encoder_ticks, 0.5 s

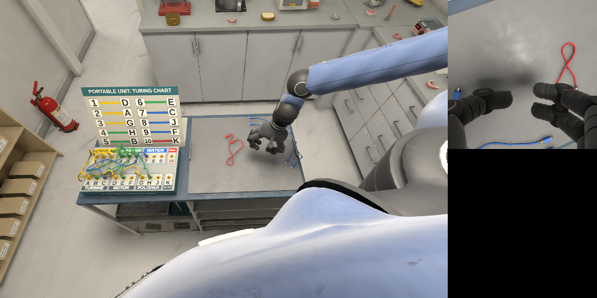R joints 81 74 -118 126 -50 -22 90, 490 -401 107, 11 13 -99, 73 67 17, 25, tips 0 -24 158, 15 23 160, -15 23 160. Torso joints 925. Base. Head -25 58. Camera 117 -39 905, 47 -22 -85, -43 -90 0
2967,2891,711,3482,1476,1798,3072,25,0,-24,158,15,23,160,-15,23,160,925,0,0,2048,1760,2711

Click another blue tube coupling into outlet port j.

2965,2969,700,3413,1414,1830,3124,25,0,-24,158,15,23,160,-15,23,160,924,0,0,2048,1762,2711
